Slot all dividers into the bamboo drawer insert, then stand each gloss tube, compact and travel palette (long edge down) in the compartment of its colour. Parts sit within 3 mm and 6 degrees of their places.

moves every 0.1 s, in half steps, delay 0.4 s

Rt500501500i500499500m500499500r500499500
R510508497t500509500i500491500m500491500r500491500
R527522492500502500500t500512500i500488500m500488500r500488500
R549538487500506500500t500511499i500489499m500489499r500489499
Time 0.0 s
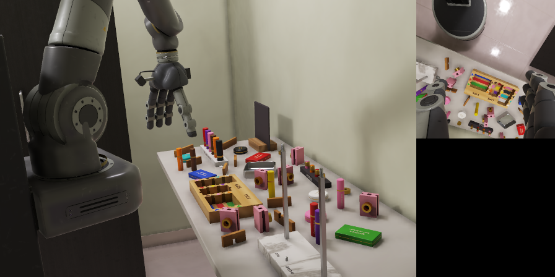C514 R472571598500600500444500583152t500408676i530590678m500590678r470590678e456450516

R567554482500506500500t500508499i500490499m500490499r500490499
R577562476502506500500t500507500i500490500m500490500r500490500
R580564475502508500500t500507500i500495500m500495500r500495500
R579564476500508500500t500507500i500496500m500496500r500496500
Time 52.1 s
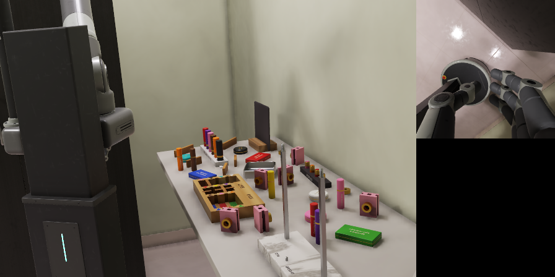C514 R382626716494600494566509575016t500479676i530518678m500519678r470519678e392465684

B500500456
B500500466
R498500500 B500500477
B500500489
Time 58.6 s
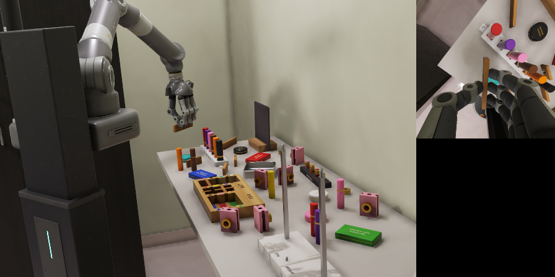C514 R465606770506600496579493439004t500484675i530512678m500512678r470512678e416485701

R528512395498484500500
R526514397498484500500
R526514397498484500500
R528514397498484500500
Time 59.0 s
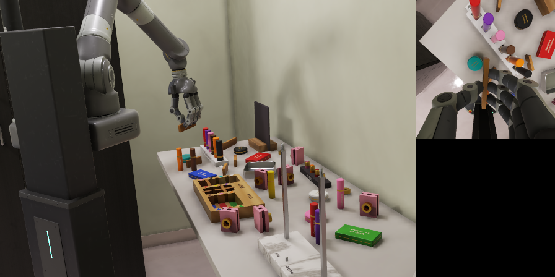C514 R472601744506600497587493451004t500484675i530512678m500512678r470512678e418470689

R528514397500484500500
R528514397500484500500
R528512395498486500500
R528512397498486500500
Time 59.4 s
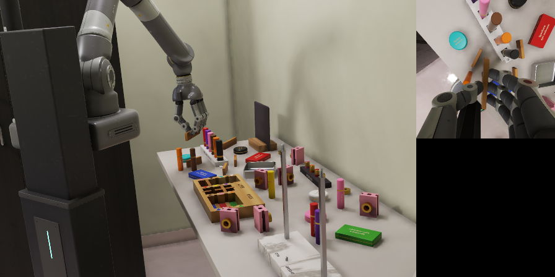C514 R478604721507600498592493462004t500484675i530512678m500512678r470512678e424462679

R528514397498484500500
R528514397500484500500
R526512397500484500500
R526512395498484500500
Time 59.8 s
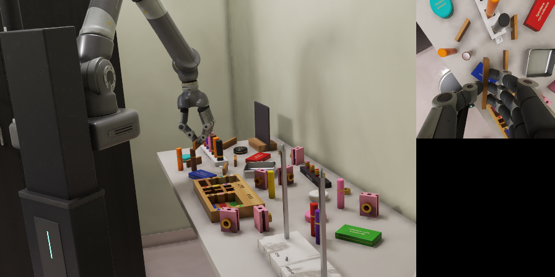C514 R484607698507600498596493474004t500484675i530512678m500512678r470512678e432457670

R528514397498484500500
R528514399500484500500
R528514397500484500500e545500450
R528514395500486500500e541504456
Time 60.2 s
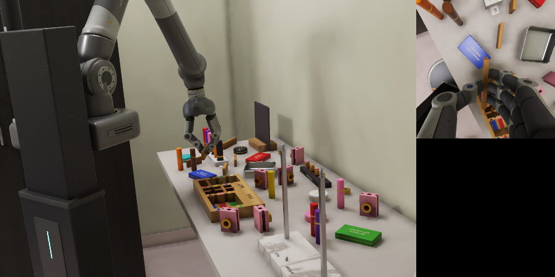C514 R490610675508600499599492486004t500484675i530512678m500512678r470512678e442454659

R526514397498486500500e541506452
R528512395498484500500e539508448
R528512395500482500500e539510446
R528514397500484500500e539512444
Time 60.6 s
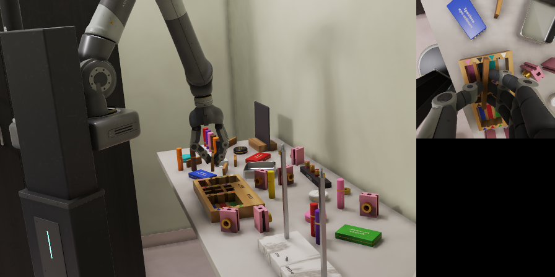C514 R495613655508600500600492497004t500484675i530512678m500512678r470512678e452453647

R526518401498484500500
R523520409498484500500
R516530439
R508536470500496498500
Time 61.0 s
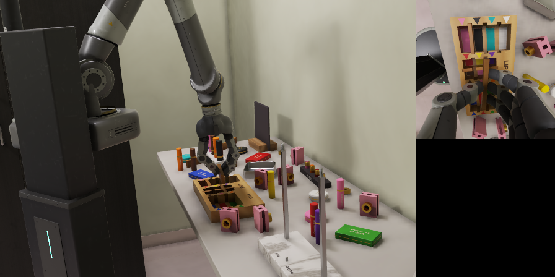C514 R502617629507600502599493511004t500484675i530512678m500512678r470512678e462455635

R502526494
hold
R500500500
hold
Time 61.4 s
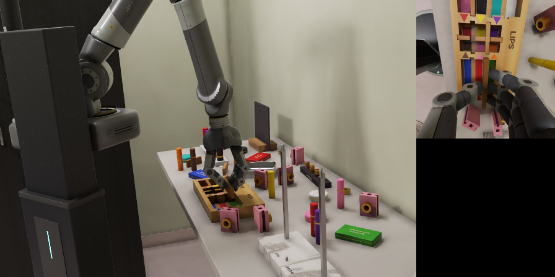C514 R506623612507600502598493519004t500484675i530512678m500512678r470512678e471459621

R500500500498500500500
R500502500492500498500
R500506500486500495500
R500508502488500497500t500517493i500491497m500489496
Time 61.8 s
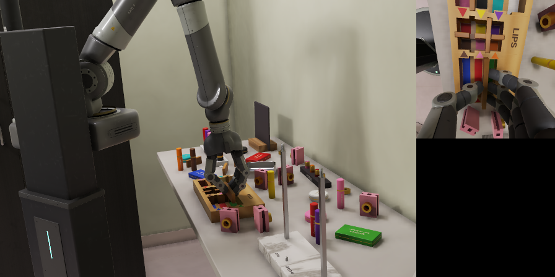C514 R507625612507600502598492520004t500484675i530512678m500512678r470512678e474461617

R500508502
R500506502
R500506502
R500508502
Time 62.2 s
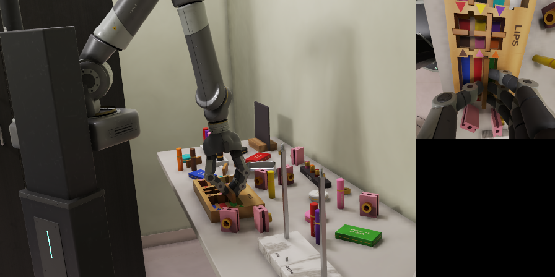C514 R507625611509600496598492521004t500484675i530512678m500512678r470512678e474462623

R500510502
R498512500504500500500
R500512496508500500500
R500512494510500503500
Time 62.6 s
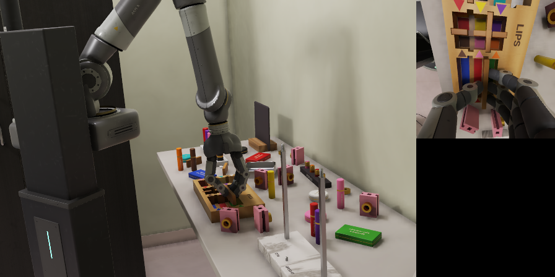C514 R507627612509599494598492521004t500484675i530512678m500512678r470512678e475463625

R500510496
R500506498502500500500
R500502498
hold
